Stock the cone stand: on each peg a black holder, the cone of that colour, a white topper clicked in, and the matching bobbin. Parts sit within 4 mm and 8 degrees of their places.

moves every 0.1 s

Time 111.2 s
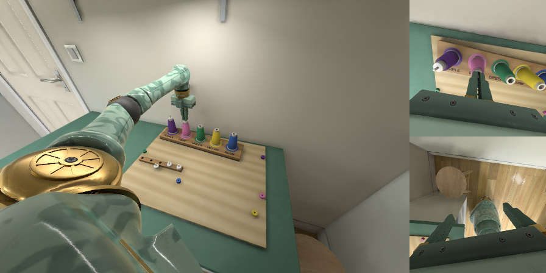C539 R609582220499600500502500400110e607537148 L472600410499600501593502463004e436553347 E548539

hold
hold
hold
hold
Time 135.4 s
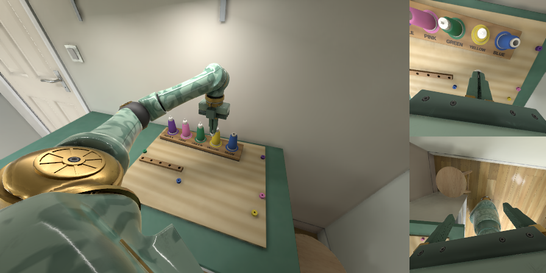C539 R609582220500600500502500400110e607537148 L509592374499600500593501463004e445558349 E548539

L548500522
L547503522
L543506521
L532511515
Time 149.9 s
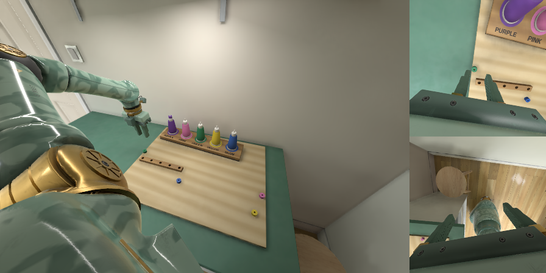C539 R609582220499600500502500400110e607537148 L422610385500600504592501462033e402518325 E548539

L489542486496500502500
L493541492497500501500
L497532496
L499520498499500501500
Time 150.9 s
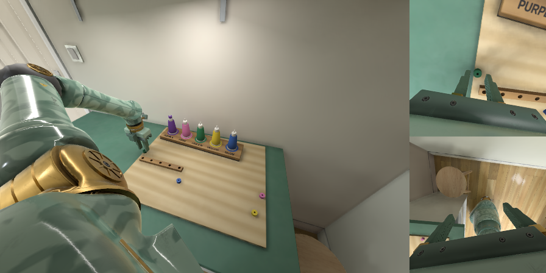C539 R609582220500600500502500400110e607537148 L420628382498600499592501462030e403528329 E548539

L500509500
L499508500
hold
L500501499
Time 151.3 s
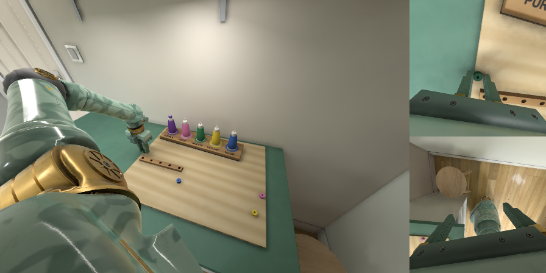C539 R609582220500600500502500400110e607537148 L420631382498600499592501462027e404530330 E548539

hold
hold
hold
L500499500500500500494
hold
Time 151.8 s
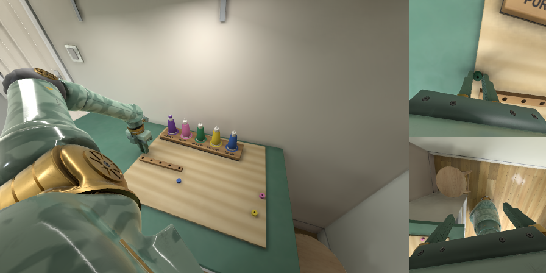C539 R609582220500600500502500400110e607537148 L420631382498600499592501462021e404530330 E548539

L500500500501500500494
hold
L500500499500500500494
hold
L500496500
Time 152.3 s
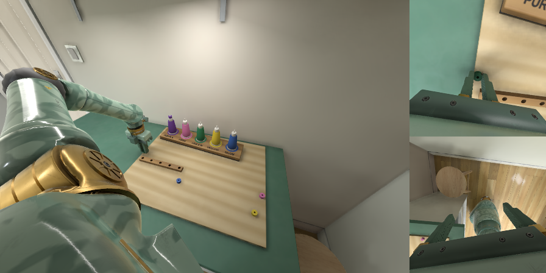C539 R609582220500600500502500400110e607537148 L420631382498600500592502462018e404529330 E548539

L500490500
L502478500
L504464501499500500500
L510455503
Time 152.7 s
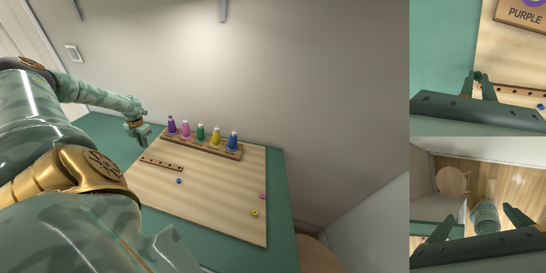C539 R609582220500600500502500400110e607537148 L421619382498600500592502462018e403524328 E548539

L518453505e497485492
L528456506
L535461509
L542468510
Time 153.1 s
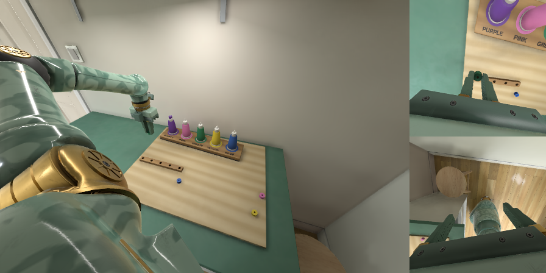C539 R609583220500600500502500400110e607537148 L435601386498600500592502462018e403520327 E548539

L547474512
L545481511
L538489509500501499500
L533494508499501499500
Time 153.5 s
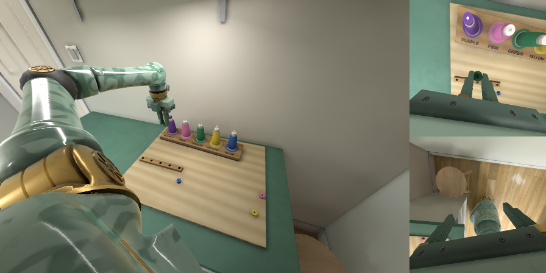C539 R609583220500600500502500400110e607537148 L451594390498600500592502461018e408530334 E548539

L532495508e523581517
L532498510
L540495511
L545496511501501501500
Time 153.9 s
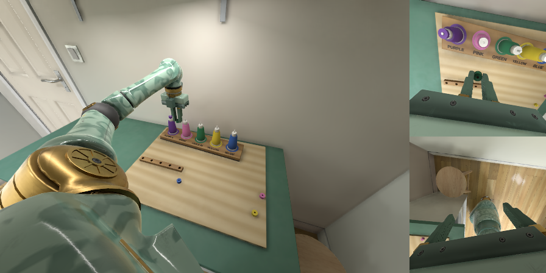C539 R609582220500600500502500400110e607537148 L468592395499600499592501462018e421555342 E548539

L551497512
L552499513
L550502512e548500512
L538507508e535498508
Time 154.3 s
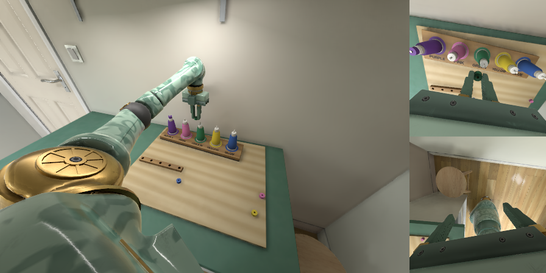C539 R609582220500600500502500400110e607537148 L489592400498600499592502461018e443558348 E548539

L521510504
L508511502
L502509500
L500506499
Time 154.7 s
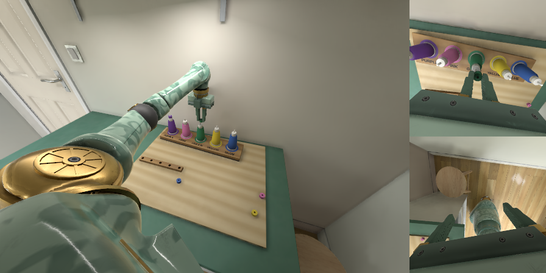C539 R609582220500600500502500400110e607537148 L493596401498600500592501461018e449560349 E548539

L499503499
L499502500
hold
hold
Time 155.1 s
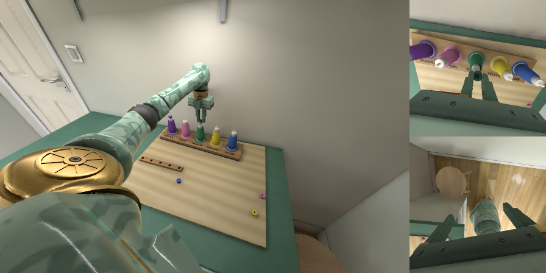C539 R609582220499600500502500400110e607537148 L493597401498600500592501461018e448560348 E548539

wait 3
L498499501
L496499503501500500500
L496501502
L498505501
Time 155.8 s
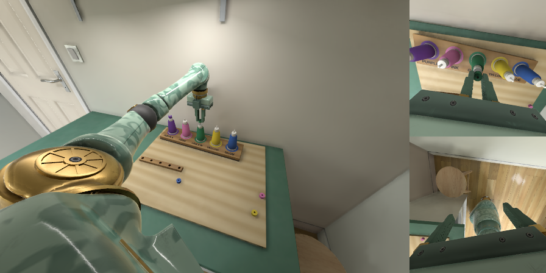C539 R609582220499600500502500400110e607537148 L492597402498600501592502461018e448560348 E548539

L500508500
L500509499
L500507499
L500504500
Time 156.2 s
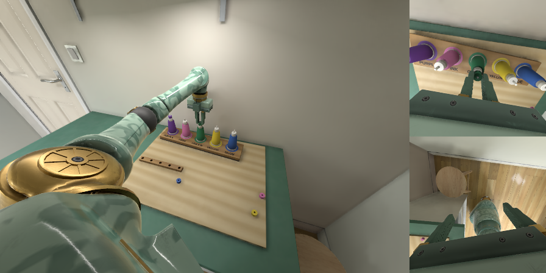C539 R609582220499600500502500400110e607537148 L492601402498600501592502461018e448562348 E548539

L500502500
hold
hold
L500501500500500500515
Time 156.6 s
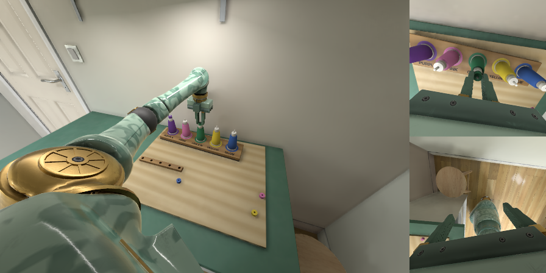C539 R609582220500600500502500400110e607537148 L492601402498600501592502461018e448562348 E548539

hold
hold
L499499499
L499495499
